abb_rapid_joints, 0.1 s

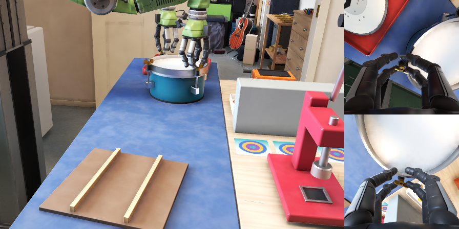R joints -11 27 31 47 131 134 90, 616 -93 146, 0 0 -100, 62 78 0, 15, tips 18 -16 147, 18 15 147, -18 16 147, -18 -17 147. L joints -13 -17 85 34 134 127 -89, 501 105 146, 0 0 -100, 56 -83 0, 16, tips 18 16 147, 18 -16 146, -18 -17 147, -18 17 147. Torso joints 834. Base. Camera 625 -1258 459, -6 92 -40, 100 8 4
T_ROB_R: MoveAbsJ [-11.0,27.4,30.7,47.4,130.5,133.7,89.9], vmax, fine, tool0;
T_ROB_R: g_MoveTo 15.1;
T_ROB_R: Set_thumb [18.4,-15.9,146.8];
T_ROB_R: Set_index [18.4,15.2,146.6];
T_ROB_R: Set_middle [-18.4,16.5,146.7];
T_ROB_R: Set_ring [-18.4,-17.2,147.0];
T_ROB_L: MoveAbsJ [-12.7,-16.9,85.1,33.9,134.3,127.5,-88.8], vmax, fine, tool0;
T_ROB_L: g_MoveTo 15.6;
T_ROB_L: Set_thumb [18.4,15.9,146.7];
T_ROB_L: Set_index [18.4,-15.6,146.3];
T_ROB_L: Set_middle [-18.4,-17.0,146.8];
T_ROB_L: Set_ring [-18.4,16.8,146.9];
Set_torso [833.8];
Set_base [0.0,0.0,0.0];

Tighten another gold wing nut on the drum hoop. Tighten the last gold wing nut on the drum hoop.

T_ROB_R: MoveAbsJ [-11.1,27.6,30.7,47.0,130.6,133.5,96.5], vmax, fine, tool0;
T_ROB_R: g_MoveTo 15.5;
T_ROB_R: Set_index [18.4,16.2,146.1];
T_ROB_R: Set_middle [-18.4,7.4,143.7];
T_ROB_R: Set_ring [-18.4,-5.8,143.0];
T_ROB_L: MoveAbsJ [-13.1,-16.7,84.5,34.8,133.9,128.2,-95.4], vmax, fine, tool0;
T_ROB_L: g_MoveTo 15.1;
T_ROB_L: Set_index [18.4,-15.2,146.4];
T_ROB_L: Set_middle [-18.4,-7.5,143.8];
T_ROB_L: Set_ring [-18.4,5.8,142.9];
